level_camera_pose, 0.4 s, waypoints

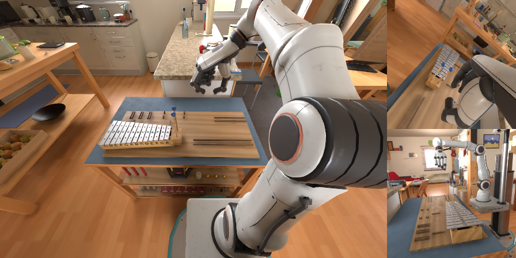R 66 304 477, 0 100 -1, -100 0 1, 15, tips 24 41 155, 24 93 156, 9 62 105, -14 57 94, -30 56 85. Base. Head 0 48. Camera 1349, 0 74 67, 100 0 0
R516576369500600499400500501015t500500500i500500500m500500500r500500500l500500500 B500500500 E500500

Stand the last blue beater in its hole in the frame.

done
